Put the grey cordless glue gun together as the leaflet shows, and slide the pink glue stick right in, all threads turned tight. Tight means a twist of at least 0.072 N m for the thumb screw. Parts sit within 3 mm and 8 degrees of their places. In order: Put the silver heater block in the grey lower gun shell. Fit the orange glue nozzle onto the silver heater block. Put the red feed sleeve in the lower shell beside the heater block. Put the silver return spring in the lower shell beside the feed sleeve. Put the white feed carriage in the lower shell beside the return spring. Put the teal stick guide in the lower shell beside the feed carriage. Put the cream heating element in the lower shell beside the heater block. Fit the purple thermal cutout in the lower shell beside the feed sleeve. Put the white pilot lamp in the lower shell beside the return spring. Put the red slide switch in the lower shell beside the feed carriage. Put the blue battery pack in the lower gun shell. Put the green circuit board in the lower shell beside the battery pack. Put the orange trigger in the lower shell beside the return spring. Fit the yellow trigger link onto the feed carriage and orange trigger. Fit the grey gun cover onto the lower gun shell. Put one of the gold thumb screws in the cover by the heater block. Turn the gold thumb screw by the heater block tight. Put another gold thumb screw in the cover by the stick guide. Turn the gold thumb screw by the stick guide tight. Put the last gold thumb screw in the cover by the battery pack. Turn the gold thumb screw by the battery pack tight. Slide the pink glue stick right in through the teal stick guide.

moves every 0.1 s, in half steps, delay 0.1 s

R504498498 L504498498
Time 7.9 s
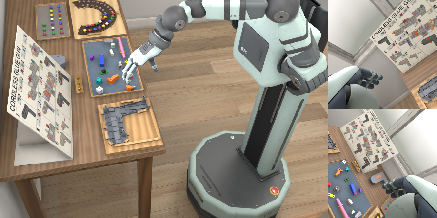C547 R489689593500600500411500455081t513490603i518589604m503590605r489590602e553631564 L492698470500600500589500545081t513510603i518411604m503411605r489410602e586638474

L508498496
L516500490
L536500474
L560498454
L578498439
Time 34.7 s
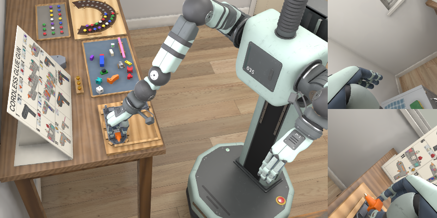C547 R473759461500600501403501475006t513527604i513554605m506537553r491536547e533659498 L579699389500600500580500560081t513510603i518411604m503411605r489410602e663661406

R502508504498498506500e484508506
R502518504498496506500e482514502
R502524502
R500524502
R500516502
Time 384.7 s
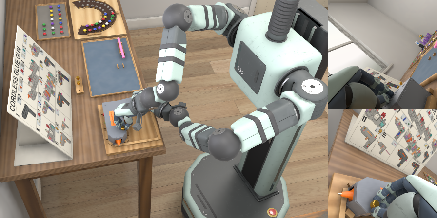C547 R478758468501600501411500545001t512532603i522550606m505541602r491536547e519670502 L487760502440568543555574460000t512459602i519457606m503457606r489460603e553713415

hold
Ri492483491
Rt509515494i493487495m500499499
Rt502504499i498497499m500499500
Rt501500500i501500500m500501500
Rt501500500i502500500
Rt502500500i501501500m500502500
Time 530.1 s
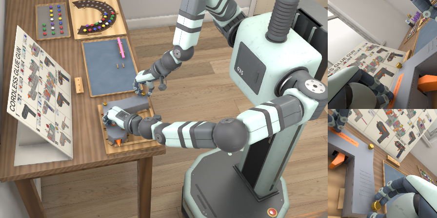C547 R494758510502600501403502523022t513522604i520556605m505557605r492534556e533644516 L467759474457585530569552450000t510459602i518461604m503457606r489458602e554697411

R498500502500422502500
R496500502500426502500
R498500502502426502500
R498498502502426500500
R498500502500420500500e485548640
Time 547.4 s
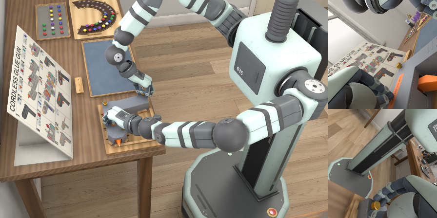C547 R493758509499600500600501492013t512527605i520552606m506553605r492534555e510659536 L467759474458585530569552450000t510459602i518461604m503457606r489458602e554697411

R500500502500510500500t500506500i500499500m500495500
R500500502500538500500t500500499i500500499m500495500
R500502502500570500500t501505498i499495498m500499499
R500502502500596500500t502510497i499492498m499497498r500500498e491504616
R498500502500612500500t502511497
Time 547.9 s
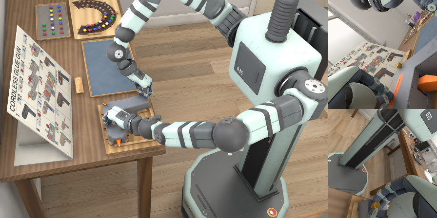C547 R493758510499600500593501462008t512529605i520550606m506550606r492534555e509658541 L467759474458585530569552450000t510459602i518461604m503457606r489458602e554697411

R500500502498616500500r500500497
R500500502498618498500t502509497
R500500500500618498500t503510497i498493498m500496498r500500498
R500500500500616500500i498492498r500500498
R500500500500616500500t503512496i497491497m500496498r500500498
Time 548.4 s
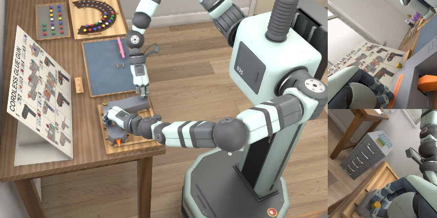C547 R494758510500600500514500401006t511531605i521549606m505549605r492534552e514658570 L467759474458586530569552450000t510459602i518461604m503457606r489458602e554697411

R498500498500614500500t504512496r500500498
R498500498500608500500r500500498
R498498498500600502500r500501498
R498498498500586502500
R498500498500578500500
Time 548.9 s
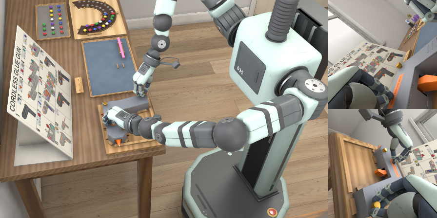C547 R494758510501600501427501432006t512531605i520549606m505548604r492534548e518652568 L467759474458586530569552450000t510459602i518461604m503457606r489458602e554697411

R498500498500574500500
R498500498500576500500m500498499r500501499
R498500498500576500500
R498500498498580500500
R498500500498592500500
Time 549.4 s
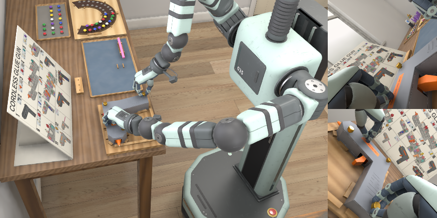C547 R494758510501600501400501492006t511530605i520549606m505548604r492536547e525644530 L467759474458585530569552450000t510459602i518461604m503457606r489458602e554697411

R498502500500608500500
R498502500500618500500
R498500500500620498500
R498500500500620498500
R498502500500620498500 L502524502
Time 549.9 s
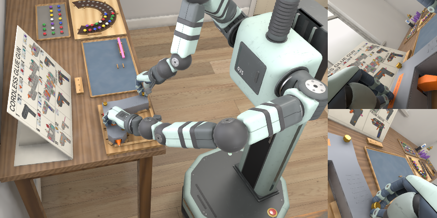C547 R493758510500600500437500578006t511530605i520549606m505548604r492536547e533648509 L467759474457585530569552450000t510459602i518461604m502456606r489458602e554697411

R498502500498620500500
R498502500498620498500
R498502502498618498500
R498502502498614498500
R498502502498596498500 L504524500
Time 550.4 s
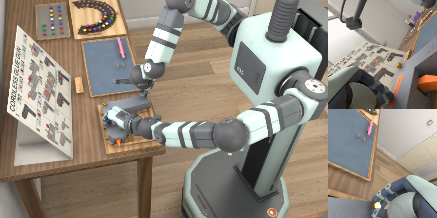C547 R493758509499600500536501593006t511530605i520549606m505548604r492536547e520658511 L467759474457585530569552450000t510459602i518461604m503457606r489458602e554697411

R498502502498570498500t506513496
R498500502500536498500
R498500500500514498500 L504522500
hold
hold
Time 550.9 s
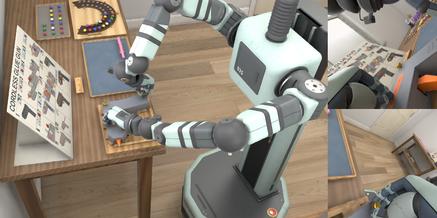C547 R493758509500600500572500569005t511531605i520549606m505548604r492536547e512664520 L467759474457585530569552450000t510459602i518461604m503457606r489458602e554697411

Rt504509497i499493497m500498499
Rt501503499i500498499m500499500
Rt500499500i500501500m500501500
hold
R500502502t500499500i499501500m500501500
Ri499501500m500501500
Rt501497500i499503500m500503500
Rt501493500i500507500m500508500r500499502
Ri500505499m500509500r500499504
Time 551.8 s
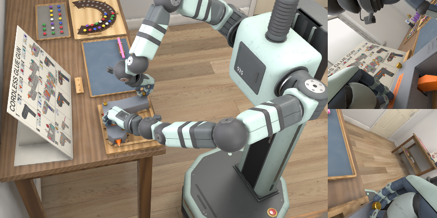C547 R493758510500600499572500569012t511527605i520553606m504552605r492536547e511664520 L467759474458585530569552450000t510459602i518461604m503457606r489458602e554697411

Rm501505500r500498505
Rt501499500m501500501r500499505
Rr500500504
R500500500500496500500i500499500m500498500r500500503
R500500500500474500500
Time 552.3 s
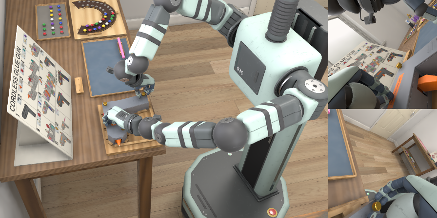C547 R493758510500600499572500570022t512522605i520557605m505557606r492534554e511664520 L467759474458585530569552450000t510459602i518461604m503457606r489458602e554697411

R500500500500448500500
R502498500500420500500
R502498502500398502500
R502500502500386502500
R500500502500382500500
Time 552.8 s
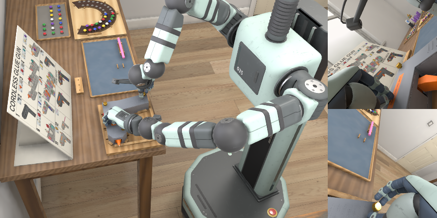C547 R493758510500600499516501599021t512522605i520556605m505556605r492534555e520658512 L467759474458585530569552450000t510459602i518461604m503457606r489458602e554697411

R500500500500384500500
R500500500500384500500e540464504
R500500502500384500500
R498500502500382500500
R498500502498382500500
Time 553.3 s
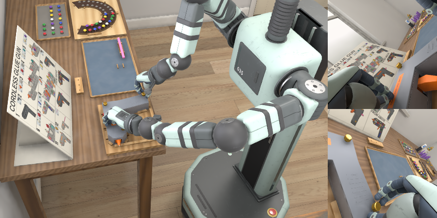C547 R493758510501600500422501562021t512522605i520556605m505556605r492534555e533649510 L467759474457585530569552450000t510459602i518461604m503457606r489458602e554697411

R498500500498388500500
R498498500500402502500
R496498502500416502500
R496498502500426502500
R498500502500428500500e451522658
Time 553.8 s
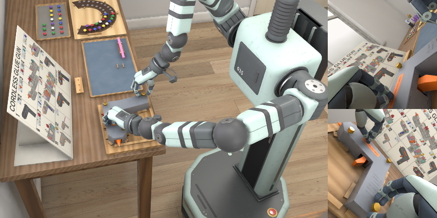C547 R493758510501600501402501478021t512522605i520556605m505556605r492534555e526643530 L467759474457585530569552450000t510459602i518461604m503457606r489458602e554697411

R498500502500426500500
R498500502500426500500
R498500502500418502500
R500500500502406502500
R498500500500396502500
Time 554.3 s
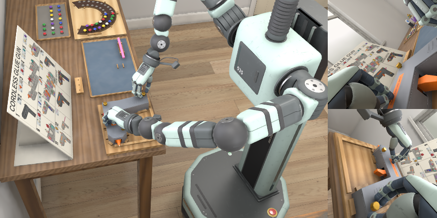C547 R493758510501600500439501421021t512522605i520556605m505556605r492534555e518652567 L467759474457585530569552450000t510459602i518461604m503457606r489458602e554697411

R500500498500390500500
R500502498500386500500
R500500498502382502500
R502500500502380500500
R502500498500382500500
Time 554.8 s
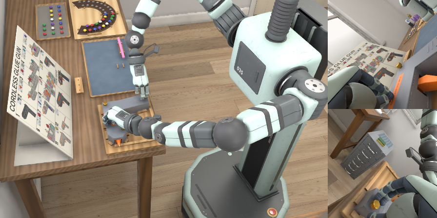C547 R493758510499600501535501406021t512522605i520556605m505556605r492534555e514658569 L467759474458586530569552450000t510459602i518461604m503457606r489458602e554697411

R502500498500384500500
R504500498500384500500
R504500498502392500500t500503500i500498500m500498500
R502500500502414500500t500506500i500495500m500495500
R500500500500442498500
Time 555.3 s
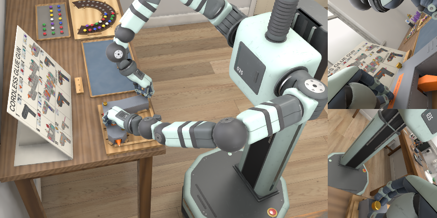C547 R493758510499600500598501479019t513524605i520555605m505555605r492534555e509659541 L467759474458585530569552450000t510459602i518461604m503457606r489458602e554697411

R500500502500472498500t500506500i500495500m500495500
R500500502500500500500t500505500m500495500
R500500502500530502500t500505500i500500499m500495500
R500502502500560500500t500503499i500498499m500499499
R498502502500588500500t501507497i499496499m500498498r500500499e489504608
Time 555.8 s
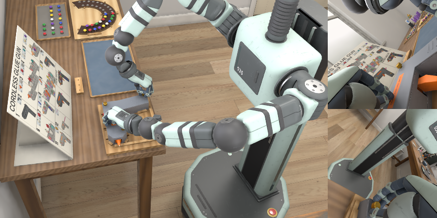C547 R493758510499600500599501484008t512530605i520552605m505550606r492534555e510659535 L467759474458585530569552450000t510459602i518461604m503457606r489458602e554697411

R500500502500608500500t502508497i499494499m500497498r500500497
R500500502500616500500t502508497
R500500502498618500500i499494498m500496498
R500500500498618500500t502509497i499494498m499495498r500500498
R500500500500616500500t503510497i499493498r500500498
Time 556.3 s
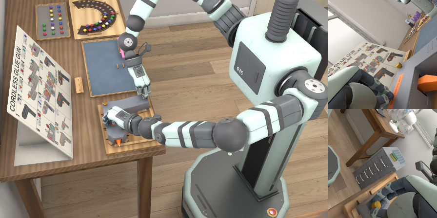C547 R493758510499600500541500409007t512531604i520551605m506550605r492534552e512658564 L467759474458585530569552450000t510459602i518461604m503457606r489458602e554697411

R498498500500616498500t503511496r500500498
R498498500500614500500r500500498
R498500498500610500500r500500498
R498498498500604502500r500501498
R498498498500592502500
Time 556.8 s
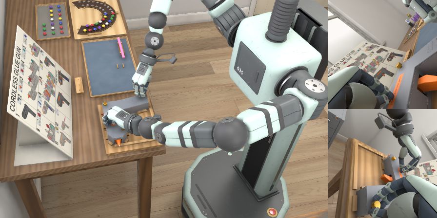C547 R494758510501600501445501417005t512531604i521550606m505547604r492534549e518655573 L467759474457586530569552450000t510459602i518461604m503457606r489458602e554697411

R498498498500580502500
R498500496498574500500m501499500r500501499
R498500496498574500500
R498500496500574500500
R498500496500574500500
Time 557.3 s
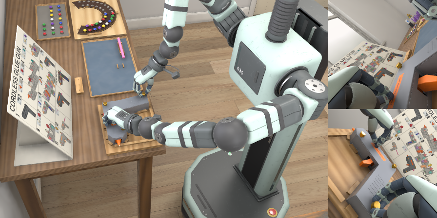C547 R494758510501600500404501473006t512530604i521550605m505547604r492535548e522645542 L467759474458585530569552450000t510459602i518461604m503457606r489458602e554697411

R498500498500586500500e545508382
R496500498500604498500
R496500498500614500500t505512496r499501499
R496500498500618500500
R496500498500620500500
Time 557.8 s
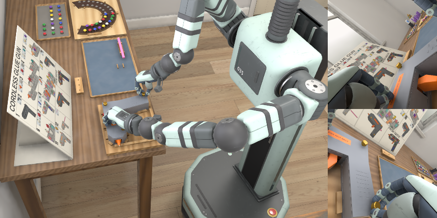C547 R494758510501600500417501555006t511530604i521549605m505547604r491536547e532647513 L467759474457585530569552450000t510459602i518461604m502456606r489458602e554697411

R496500498500620500500
R496500500500620500500 L504524502
R496502500498618498500
R494502500498620498500
R494502500500618498500t506512496i498493497
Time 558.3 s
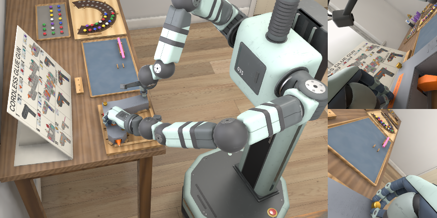C547 R494758509500600499507501600006t511531604i521549605m505548605r491536547e524656510 L467759474457585530569552450000t510459602i518461604m502456606r489458602e554697411

R496502502500604498500
R496502502498582498500
R496500502498552498500
hold
L504524500
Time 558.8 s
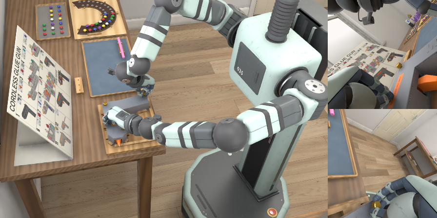C547 R493758509499600500570500571006t512531604i520550605m505548605r491536547e512664519 L467759474457585530569552450000t510459602i518461604m502456606r489458602e554697411

R498500502498502500500
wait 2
Rt505511497
Rt502505499i499496499m500499500
Rt500499500i500501500m500501500
hold
Ri500501500m500501500
Rt501499500i500501500m500502500
Ri500502500m500502500
Rt501494500i500505500m500507500r500500501
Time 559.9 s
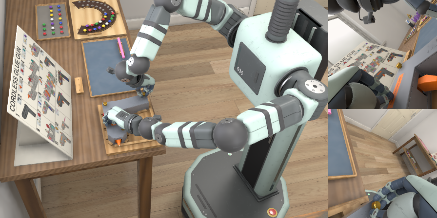C547 R493758509499600500571501570009t512529604i521552605m505549605r491536547e512664520 L467759474457585530569552450000t510459602i518461604m502456606r489458602e554697411

Rm500507500r500499504
Ri499502500r501497505
Rm500502501r501498506
R500502500500484500500t500499500
R500502502500460500500r500500503
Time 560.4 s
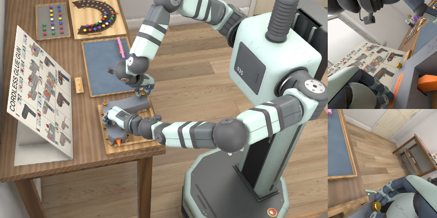C547 R493758509499600499571501570021t513523604i520556605m505557605r492534552e511664520 L467759474457585530569552450000t510459602i518461604m503457606r489458602e554697411

R500500500500428500500m500499500r500500502
R502498500500402500500
R500498502500388500500
R498500502500384500500
R498500502500382500500
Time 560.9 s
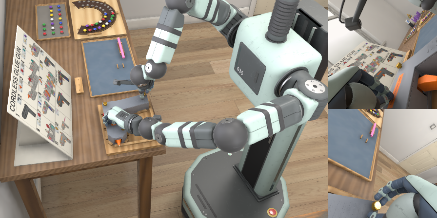C547 R493758510500600499512501599021t513523604i520556605m505557606r492534555e522657511 L467759474457585530569552450000t510459602i518461604m502456606r489458602e554697411

R500500502500380500500
R500500502500382500500
R500500502500384500500
R498500502498386500500
R498500500498390500500
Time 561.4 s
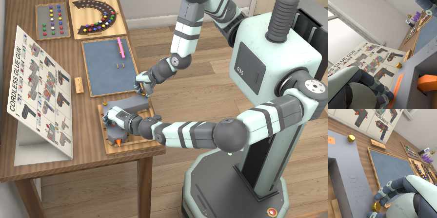C547 R493758510501600501419501559021t513523604i520556605m505556605r492534555e533648511 L467759474457585530569552450000t510459602i518461604m502456606r489458602e554697411

R498500500498398502500e455484592
R498498500498412502500
R496498502500422502500
R496500502500426502500
R498500502500424502500
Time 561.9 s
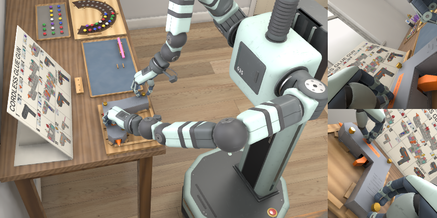C547 R493758510501600500403501477021t513523604i520556605m505556605r492534555e524644535 L467759474457585530569552450000t510459602i518461604m503457606r489458602e554697411

R498500502500424500500
R498500502502424500500
R498500500502412500500
R500500500500400502500e495542574
R500500500500390502500
